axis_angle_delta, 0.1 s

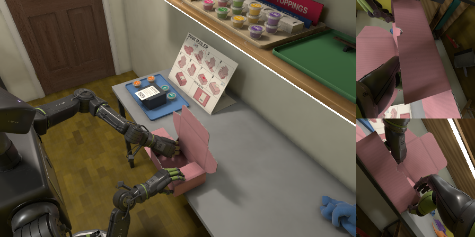R 480 -103 863, 68 -16 -71, 72 34 61, 51, tips 15 14 124, 21 80 125, 4 80 125, -13 80 122, -28 83 110. L 572 71 821, 63 26 -73, -39 92 0, 0, tips 11 -38 124, 19 -51 125, 3 -50 124, -13 -49 122, -29 -49 109. Base. Camera 188 -631 1775, 37 63 -68, 87 -50 0

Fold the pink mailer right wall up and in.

right position: 0.1 -0.5 -0.4; rotation: -0.61 0.61 0.50 9.0; gripper: 5.4; thumb: 0.0 -0.2 0.0; index: 0.1 -0.1 0.0; middle: 0.0 0.2 0.1; ring: 0.0 0.3 0.0; little: 0.0 0.2 0.0
left position: -0.2 0.0 -0.9; rotation: 0.12 0.99 -0.07 0.8; thumb: 0.7 -2.9 -1.3; index: 0.0 1.7 -0.8; middle: 0.1 0.6 -0.3; ring: 0.1 0.4 -0.2; little: 0.0 0.0 0.0
base: 0.0 0.0 0.0
